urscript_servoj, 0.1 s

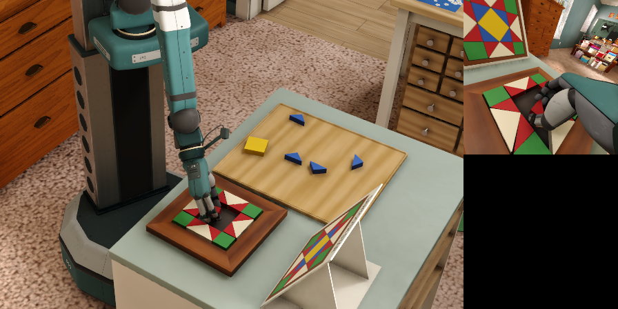R joints 10 47 112 -23 36, 644 -70 35, 27 31 -91, 79 -62 2, 31, tips 15 25 124, 24 70 125, 6 71 125. Torso joints 644. Base. Camera 1789 -756 1352, -64 41 -65, 51 86 4
servoj([0.1738, 0.8186, 1.9540, -0.4094, 0.6347])
rq_move(173)
set_thumb([0.015, 0.025, 0.124])
set_index([0.024, 0.070, 0.125])
set_middle([0.006, 0.071, 0.125])
set_torso([0.644])
set_base([0.000, 0.000, 0.0000])

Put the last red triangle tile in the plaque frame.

servoj([0.1729, 0.8182, 1.9542, -0.4092, 0.6353])
rq_move(171)
set_thumb([0.015, 0.024, 0.124])
set_middle([0.006, 0.072, 0.125])
set_base([0.000, 0.000, 0.0005])
